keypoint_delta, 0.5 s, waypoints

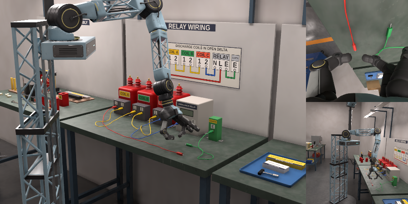R 122 680 1922, 25 94 -25, 83 -7 55, 26, tips 0 -26 158, 30 125 157, 0 24 160, -30 125 157. Base. Camera 763, 0 24 97, 100 0 0

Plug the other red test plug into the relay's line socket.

R502514496495500498497500494t500500500i500499501m500501500 B500500501
